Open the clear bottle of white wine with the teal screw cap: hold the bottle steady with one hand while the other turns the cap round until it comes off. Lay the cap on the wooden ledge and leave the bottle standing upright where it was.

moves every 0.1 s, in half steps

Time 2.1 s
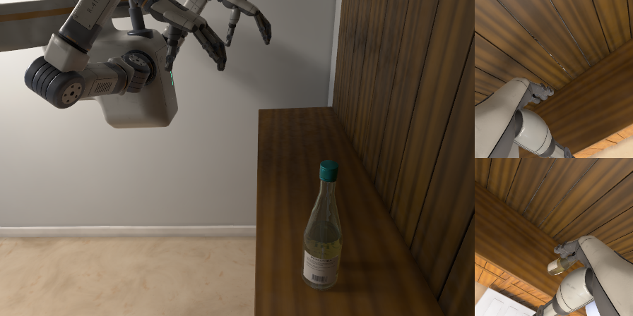C529 R473535426499600501600501495096t515488623i521606624m504606625r487607622l472604602e407534404 L502537500501600500400501505096t515512623i521394624m504394625r487393622l472396602e470498569

hold
Lm500502500
Li498500500m500519499r500511501l500502501
Li496500500m500544485r500542494l502524507
Li495500500m501554462r502563467l506554496
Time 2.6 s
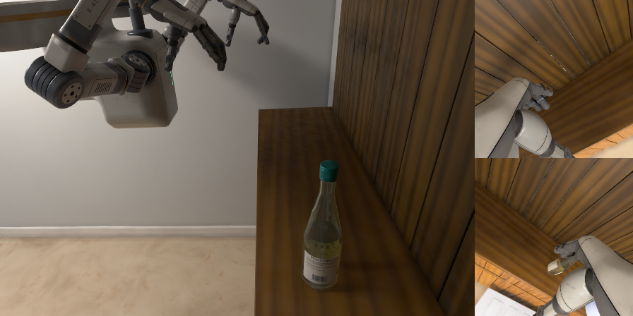C529 R473535426499600501600501495096t515488623i521606624m504606625r487607622l472604602e407534404 L502537500501600500400500505085t515512623i518395624m504429617r487424620l473412608e470498569

Lm502540457r503550448l507560468
Li498500500m502517470l505537455
Lm501504488l501510465
Lm500501494l500500486
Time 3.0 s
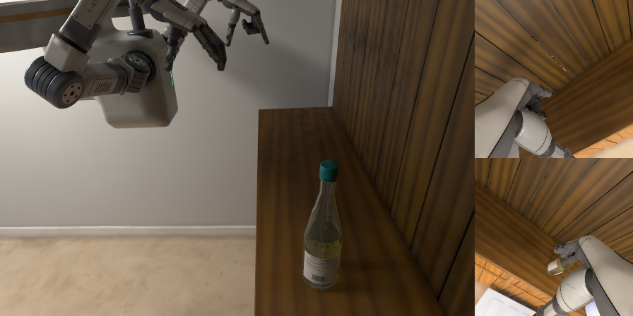C529 R473535426499600501600501495096t515488623i521606624m504606625r487607622l472604602e407534404 L502537500501600500400500505071t515512623i515395624m506456579r490461571l478462564e470498569

Lm500500495r500499495l500499494
R502500501
R510498501503498497500 Lr500500498
R527494503507498492500e519510494 Lr500500499
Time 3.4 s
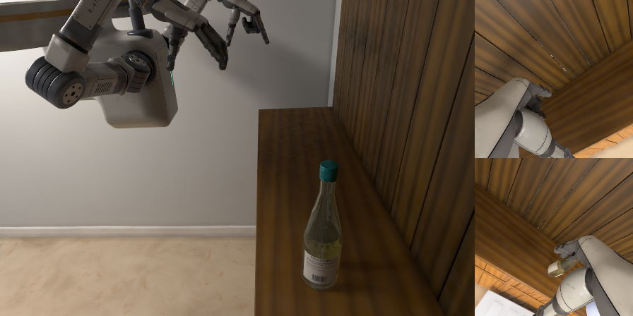C529 R475535426501600502600499496096t515488623i521606624m504606625r487607622l472604602e407534404 L502537500501600500400501505072t515512623i515394624m506456574r490460567l479461560e470498569

R544490503512496485500e531516492
R557488501517496481500e538524490
R571486498525496477500e546532491
R581486493533498474500e552544491
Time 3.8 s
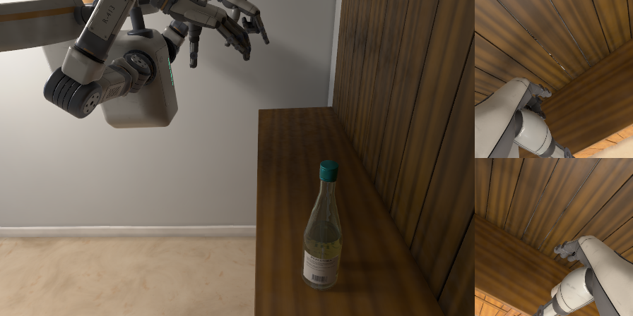C529 R489533427516597518599485497096t515488623i521606624m504606625r487607622l472604602e415539402 L502537500501600500400501505072t515512623i515394624m506456574r490460566l479461560e470498569

R584490483538504471500e554556492
R588496468542510471500e552568497 Le498500499
R587510448549514471500e543582505
R580528425552522472500e535588510
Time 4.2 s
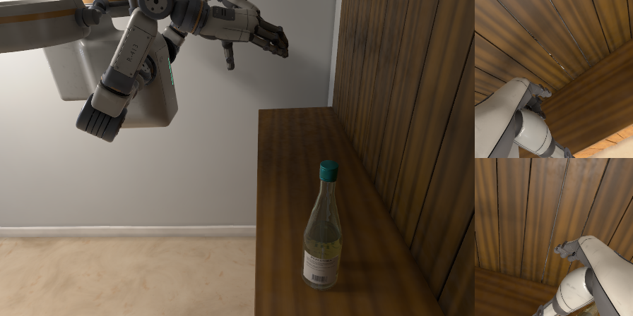C529 R509533419538580546592467480096t515488623i521606624m504606625r487607622l472604602e425553402 L502537500501600500400501505072t515512623i515394624m506456574r490460566l479461560e470498569

R569550403553532476500e521596518
R554576384554538481500e508596524
R532602369552544487500e493596531
R507624362547550493500e479588535
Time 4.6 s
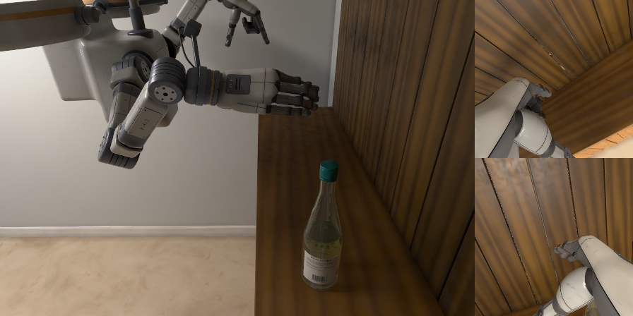C529 R519551393563553557576472441096t515488623i521606624m504606625r487607622l472604602e427574407 L503537500500600500400500505072t515512623i515394624m506456574r490460566l479461560e470498569

R483636369541550498500e469578538
R461646378535550502500e464570540
R443644392528548506500e461558539
R435626413521542507500e462544535
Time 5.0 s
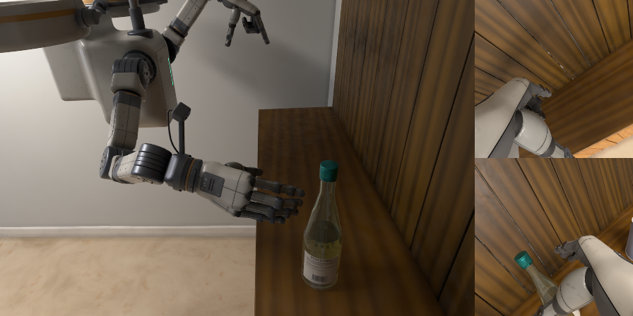C529 R510582367581542541549492413096t515488623i521606624m504606625r487607622l472604602e420589415 L502537500500600500400500505072t515512623i515394624m506456574r490460566l479461560e470498569

R438606435516534508500e468534529
R450576457511524506500e476522521
R467548473507516505500
R487520489
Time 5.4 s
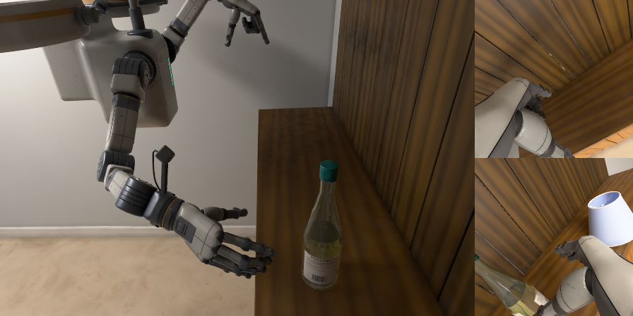C529 R500597358585542531534500406096t515488623i521606624m504606625r487607622l472604602e414595420 L502537500500600500400500505072t515512623i515394624m506456574r490460566l479461560e470498569

hold
R502498501
hold
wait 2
R513510507
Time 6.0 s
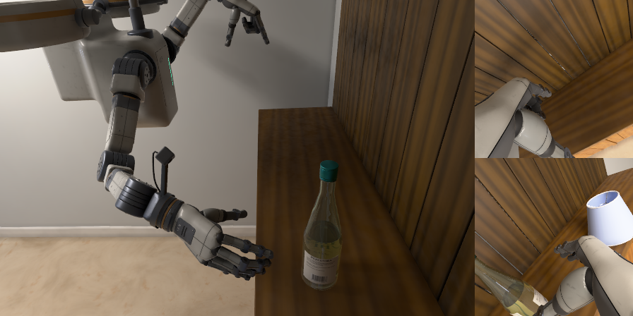C529 R500597358585542531534500406096t515488623i521606624m504606625r487607622l472604602e414595420 L502537500501600500400501505072t515512623i515394624m506456574r490460566l479461560e470498569

R528524512
R545538518
R558548523
R565550525
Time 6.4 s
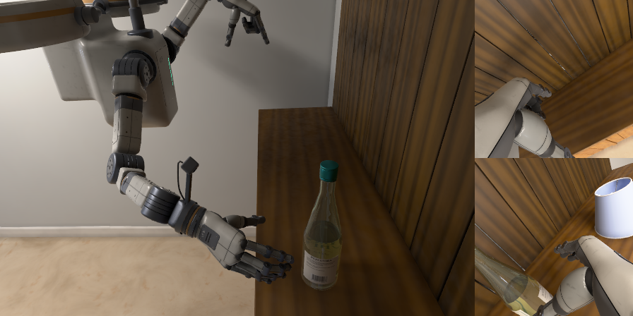C529 R511606363585542531534500406096t515488623i521606624m504606625r487607622l472604602e419597422 L502537500501600500400501505072t515512623i515394624m506456574r490460566l479461560e470498569

R565546525
R565542525500502500500
R570540525
R572534526
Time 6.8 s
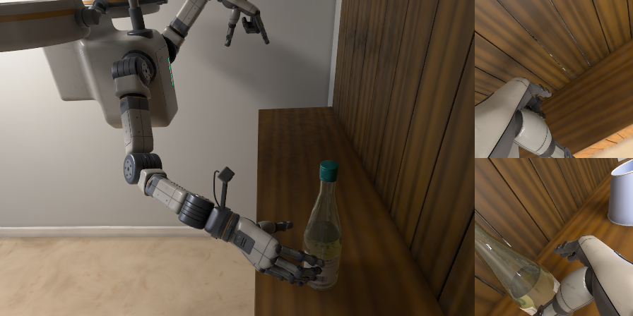C529 R526615368585542531534500406096t515488623i521606624m504606625r487607622l472604602e429599426 L502537500501600500400501505072t515512623i515394624m506456574r490460566l479461560e470498569

R570526525
R560518523
R548510519
R532504511
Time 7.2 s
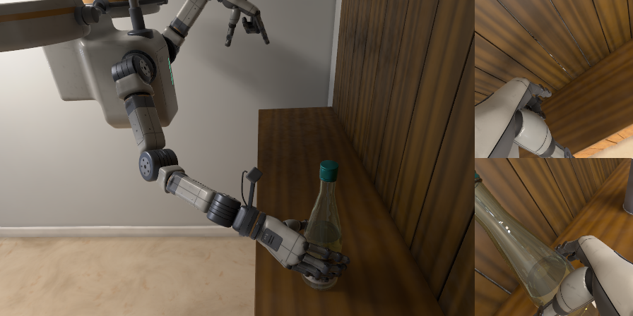C529 R538618373585542531534500406096t515487623i521606624m504606625r487607622l472604602e439598428 L502537500501600500400501505072t515512623i515394624m506456574r490460566l479461560e470498569

R519502507
R510502501
hold
Rt500502501
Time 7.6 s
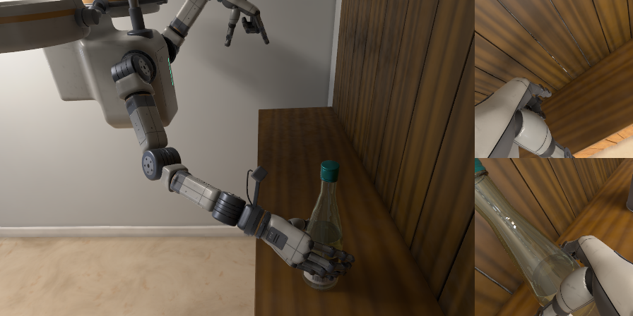C529 R540619374585542530534500406096t515486622i521606624m504606625r487607622l472604602e442598428 L502537500501600500400501505072t515512623i515394624m506456574r490460566l479461560e470498569

hold
Rt500503501
Rt500501500i500495501m500495500r500495500l500497502 Lt500494502i500506502
Lt500488501i500511501
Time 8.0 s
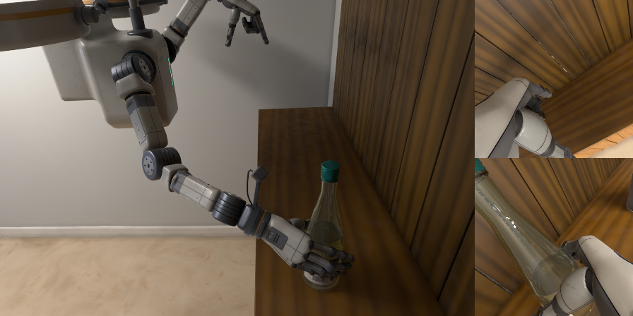C529 R540619374585542530534500406096t516488623i521602625m504604625r488604622l472603603e442598428 L502537500501600500400500505067t515509624i515398625m506456574r490460566l479461560e470498569

Ri500493501m500495500r500495500l500497502 Li500512501
Ri500494500m500495500r500495500l500496502 Lt500489500i500511500
Rm500495500r500495500 Lt500495501i500506501
Ri500496500m500495500r500495500l500497501 Lt501474499i501526499m500500498r500500498l500500498
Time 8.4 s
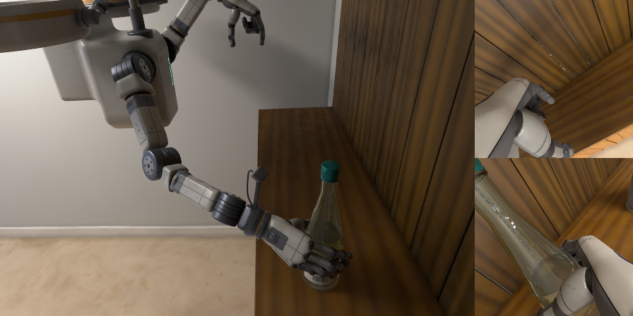C529 R540619374585542530534500406093t515488623i521595625m504597625r488597622l472598605e442598428 L502537500500600500400500505047t515496625i515412626m506456574r490460566l479461560e470498569

Ri500495500m500495500r500495500 Lt500490500i500509500m500500499r500500499l500500499
Ri500495500m500495500r500495500l501500500 Lt501472495i502526495m500500498r500499498l501500498
Ri500496500m500495500r500495500l501491503 Lt499511500i499487500m500500501r500500501l501500501
Ri500495500m500495500r500495500l500485504 Ll500500501
